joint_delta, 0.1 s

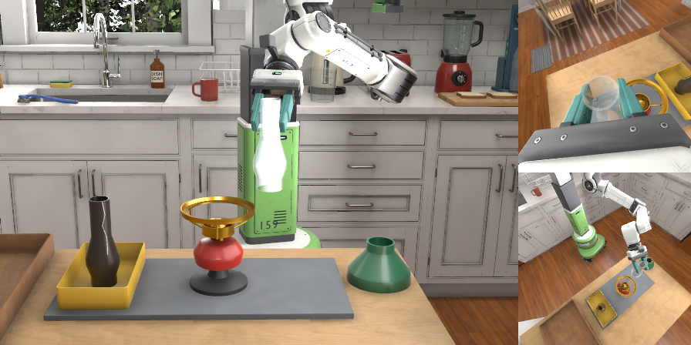R joints -22 69 66 96 -37 -71 143, 946 -281 338, 72 -37 -58, -45 -89 0, 42. Torso joints 494. Camera 2115 -603 575, -93 24 -27, 25 97 1

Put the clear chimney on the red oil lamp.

R571521491452501505495490
